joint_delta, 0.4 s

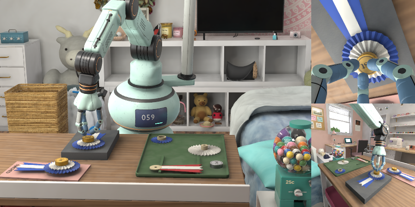R joints 31 44 74 -3 62 -44, 459 -325 84, -18 -5 -98, 95 26 -18, 15, tips 0 -15 147, 14 8 147, -14 8 147. Torso joints 241. Camera 2227 -486 599, -95 22 -23, 23 97 -2

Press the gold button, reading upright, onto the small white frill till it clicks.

R528463577591396419485t500506498i494496497m506496497
